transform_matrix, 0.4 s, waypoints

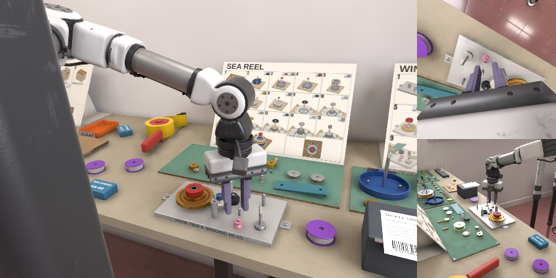R 548 -182 52, 0 -1 -100, -47 88 -1, 25. Base. Camera 44 -266 411, 89 24 -38, 24 -97 -5
matrix: -0.881 -0.474 -0.001 0.548 -0.474 0.881 -0.006 -0.182 0.004 -0.005 -1.000 0.052; gripper: 0.025
base: 0.000 0.000 0.000

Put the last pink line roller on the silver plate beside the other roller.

matrix: -0.881 -0.473 -0.004 0.660 -0.473 0.881 -0.003 -0.122 0.005 0.000 -1.000 0.090; gripper: 0.032
